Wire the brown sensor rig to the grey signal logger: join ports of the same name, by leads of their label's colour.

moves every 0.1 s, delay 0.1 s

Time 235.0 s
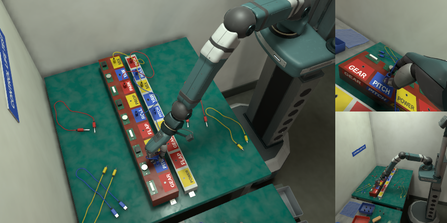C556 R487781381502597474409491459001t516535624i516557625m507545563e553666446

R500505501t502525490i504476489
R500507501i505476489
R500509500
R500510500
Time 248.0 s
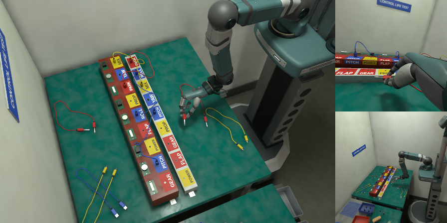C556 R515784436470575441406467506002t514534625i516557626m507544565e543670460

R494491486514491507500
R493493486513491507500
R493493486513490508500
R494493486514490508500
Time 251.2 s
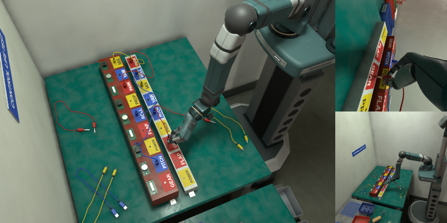C556 R500784407427568502486487402002t515534624i517557626m507544565e554663447

hold
hold
hold
R500501500t500512496i501488496m500500499
R500503500t500514495i501486495
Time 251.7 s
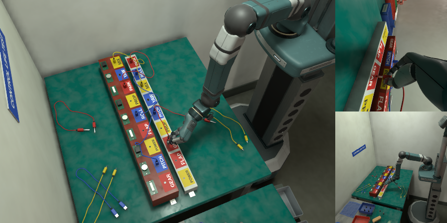C556 R500786407427568502486487402002t515535625i517558626m507544565e554664447

R501505501i502486495m500501498
R500505501t501514495
R500506501
R500507501t501515495i502484494
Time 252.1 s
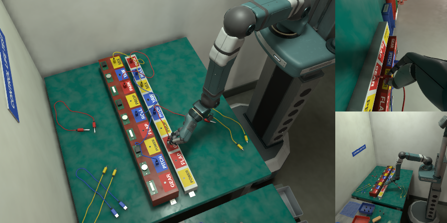C556 R500787407427568502486487402002t515535624i516558626m507545564e553666446

R501507501t502517494i503481493
R501507501t502520492i504478491
R500508501t503523491i505476490
R500509501t504525490i505473488
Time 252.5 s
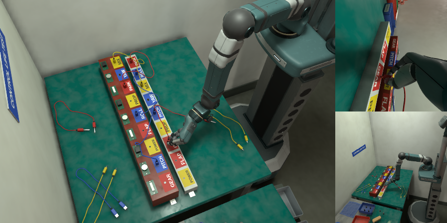C556 R500789407426568502486487402001t514536624i516558626m507545563e553668446

R501510502t505526489i506472487m500500499
R501510502
R499499500
hold
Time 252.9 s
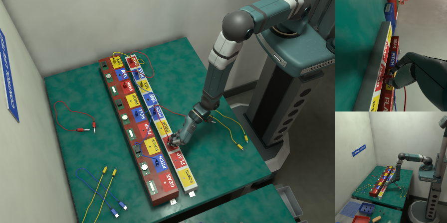C556 R500791407426567501486486402000t513537624i516558626m507545563e552670446

R500499500500500500500
hold
hold
hold
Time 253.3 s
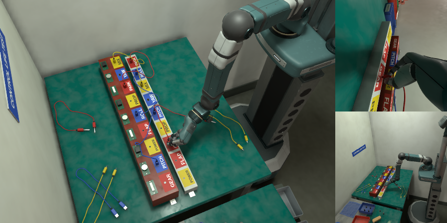C556 R500790407426568502486487402001t515536624i516558626m507545562e553669446

R500500501499504493500t502520493i504479492
R499502501497507486500t502517494i503482493
R498502500496509484500t501509497i501489496
R498502500496510484500t502509497
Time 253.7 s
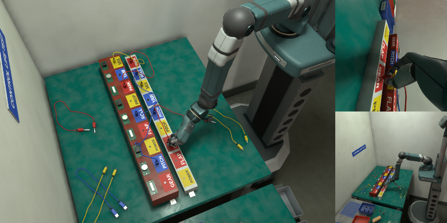C556 R500790407436577504477486404001t514536624i517558626m507545562e553666447

R498501501496510484500
R498500501496511485500t504511497i502488496
R498501501495512486500
R498501501494512487500t504512496i502487496
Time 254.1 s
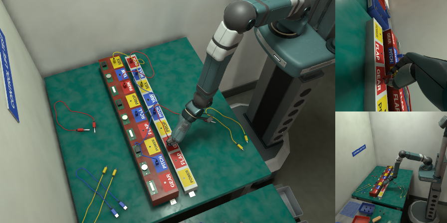C556 R500790407453588507462487409002t513535624i516558626m507545562e553662448

R498501501493513488500
R498501502493512489500i502488496
R499501502496508493500t505511497
Rt503510497i502487496
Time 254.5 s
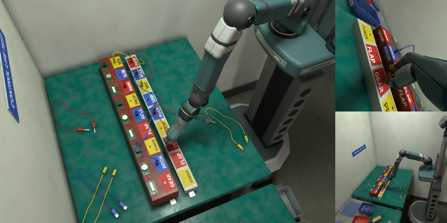C556 R499790407472596504442486419002t513536624i516558626m507545562e553661450

hold
hold
R501504501t503517495i503481493m500500501
R502507501t504525490i505473488
R502509502t505526489i505472487
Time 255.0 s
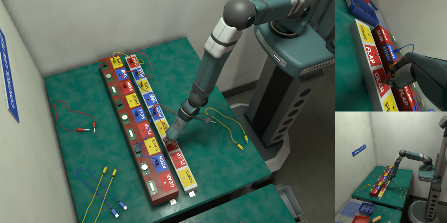C556 R499790407473596504441486420001t513536624i516558626m507545563e552661450

R502511502
R501511501i505472487
R500508501t506525490
R501506500501500499500
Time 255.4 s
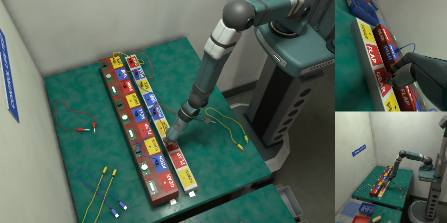C556 R499792407472596503441486420000t512537624i516558626m507545563e552662450

R502507500
R503507501
R504507502
R503507503
R502507504
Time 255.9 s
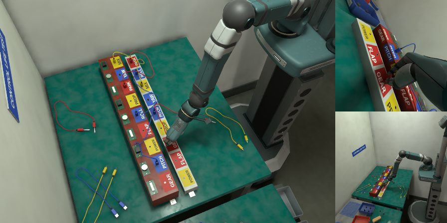C556 R500792407472596503441486420000t512537624i516558626m507545563e552662450

R501507504
R499508504
R500508503
R502508502
R502508501
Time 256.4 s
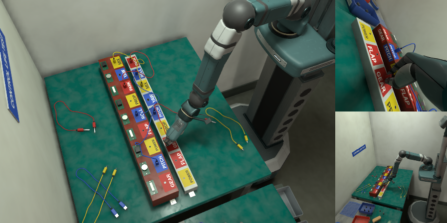C556 R499792407472596503441486420000t512537624i516558626m507545563e552662450

hold
hold
R501509502
R501511502
hold
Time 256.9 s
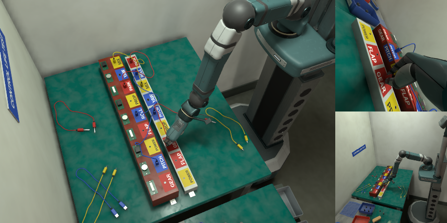C556 R499792407472596503441486420000t512537624i516558626m507545563e552662450

R501510502
R501506502
R501502501
R501502501t505517493i503480491m500500502
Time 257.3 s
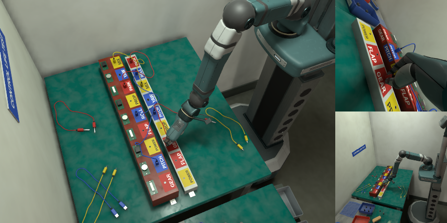C556 R499792407472596503441486420000t512537624i516558626m507545563e552662450

Rt504502498i501496497m500500504
Rt503491500i500508499m500497508
Rt503489501i499509500m499498509
Rt503489501i499509500m499499508
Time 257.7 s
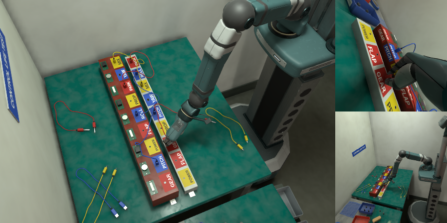C556 R499792407473596504441487420003t513535623i516560625m507544567e552662450

Rt501495501i500505500m499501506
Ri500501500m500501505
R499500500i500499500
R500494500
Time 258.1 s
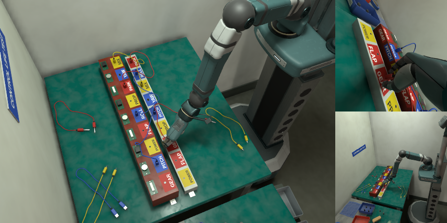C556 R500792408473596504441487420015t515526624i515568625m506543575e552662450

R502485499
R504477498500499500500
R505471499m500500499
R505470499m500500498
